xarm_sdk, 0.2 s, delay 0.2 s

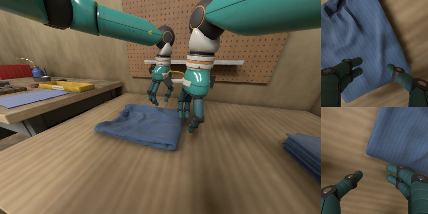R 435 186 109, 2 9 -100, 66 75 8, 46, tips 0 -32 146, 12 31 147, -12 31 147. L 514 361 108, 1 7 -100, 99 -14 0, 46, tips 0 32 145, 12 -31 146, -12 -31 147. Base. Head 42 24. Camera 177 62 275, 68 61 -41, 67 -74 0
right.set_servo_cartesian([434.9, 186.0, 109.0, 175.3, -2.5, 138.6])
right.set_gripper_position(309)
right.move_thumb(0.0, -31.9, 145.6)
right.move_index(11.5, 31.0, 146.8)
right.move_middle(-11.5, 31.1, 146.9)
left.set_servo_cartesian([513.6, 361.4, 108.5, -179.8, -4.1, 81.9])
left.set_gripper_position(311)
left.move_thumb(0.0, 32.0, 145.2)
left.move_index(11.5, -31.2, 146.2)
left.move_middle(-11.5, -31.3, 146.8)
base.move(0.0, 0.0, 0.0)
head.move(42.0, 24.0)

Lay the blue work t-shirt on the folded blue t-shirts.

right.set_servo_cartesian([433.5, 189.3, 106.0, 176.0, -5.2, 122.0])
right.set_gripper_position(310)
right.move_thumb(0.0, -32.2, 145.6)
right.move_index(11.5, 31.4, 147.1)
right.move_middle(-11.5, 30.7, 147.0)
left.set_servo_cartesian([526.6, 351.6, 108.4, -178.8, -5.2, 73.3])
left.set_gripper_position(310)
left.move_thumb(0.0, 32.0, 145.3)
left.move_index(11.5, -31.5, 146.3)
left.move_middle(-11.5, -30.9, 146.1)
base.move(-0.1, 0.1, 0.0)
head.move(41.9, 24.0)
